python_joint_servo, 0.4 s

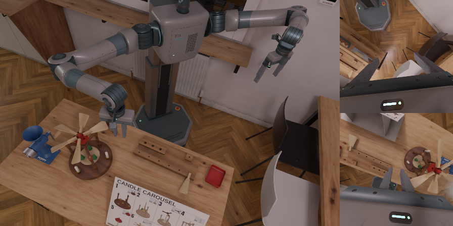R joints 97 77 -83 107 -85 103 63, 499 -516 333, 0 -1 -100, -55 -84 1, 28. L joints 116 58 -95 116 110 -99 59, 500 317 405, 0 0 -100, 0 100 0, 128. Torso joints 781. Base. Camera 1006 -607 1185, -50 33 -80, 44 89 10
right.servo_j([1.689, 1.348, -1.442, 1.867, -1.488, 1.795, 1.107])
right.gripper.move(0.028)
left.servo_j([2.020, 1.015, -1.666, 2.033, 1.912, -1.721, 1.032])
left.gripper.move(0.128)
torso.move(0.781)
base.move(0.000, 0.000, 0.000)

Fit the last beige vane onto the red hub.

right.servo_j([1.617, 1.077, -1.472, 1.788, -1.529, 1.680, 0.277])
left.servo_j([2.022, 1.016, -1.665, 2.033, 1.914, -1.722, 1.032])
